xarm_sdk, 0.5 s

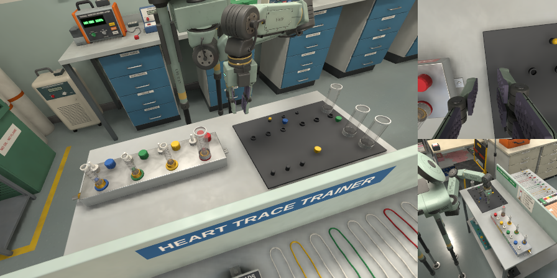R 566 15 143, 1 0 -100, 11 99 0, 24. Base. Camera 1040 -175 521, -69 11 -71, 26 96 -11
arm.set_servo_cartesian([565.8, 15.1, 142.5, -179.8, 0.3, 173.9])
arm.set_gripper_position(172)
base.move(0.0, 0.0, 0.0)

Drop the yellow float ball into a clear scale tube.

arm.set_servo_cartesian([540.6, 126.3, 98.9, -180.0, 0.2, 173.9])
base.move(-0.1, -0.1, 0.0)
